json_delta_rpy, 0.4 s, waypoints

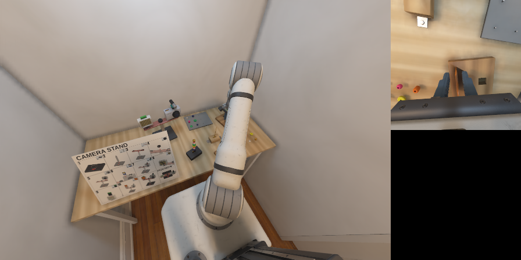R 542 -365 68, 1 0 -100, 98 20 1, 26. Base. Camera -5 120 774, 59 -25 -77, -38 -92 0

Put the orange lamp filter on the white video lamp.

{"arm": {"position": {"x": 0.0, "y": 0.3, "z": 0.4}, "rotation": {"roll": 0.2, "pitch": -0.3, "yaw": 0.0}, "grip": 0.00}, "base": {"forward": -0.1, "left": 0.0, "turn_left": 0.0}}
